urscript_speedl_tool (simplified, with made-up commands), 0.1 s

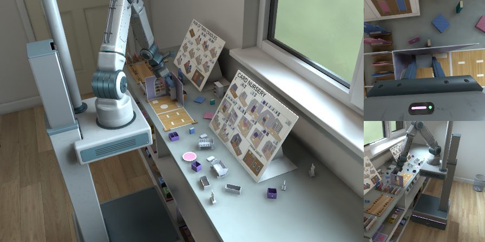R -105 887 1621, 39 91 15, 37 0 -93, 35. Base. Camera 1710, -3 57 82, 100 5 0

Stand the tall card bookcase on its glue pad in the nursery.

speedl(in_tool([-0.005, 0.000, 0.002, 0.00, 0.00, 0.00]), a=5)
rq_move(185)
set_base([0.000, 0.000, 0.00])
